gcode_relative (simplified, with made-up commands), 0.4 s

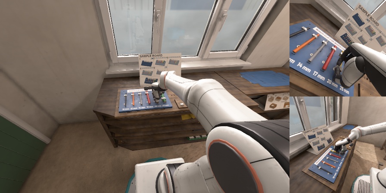R 555 -1 56, -1 0 -100, 100 1 -1, 0, tips 25 51 154, 26 81 156, 9 64 89, -15 61 79, -31 60 72. Base. Head -7 42. Camera 24 146 578, 74 -9 -67, -12 -99 0

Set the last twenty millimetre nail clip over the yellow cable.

G91 G1 X-0.4 Y-0.5 Z-5.6 A0.0 B0.0 C0.0 S0.0
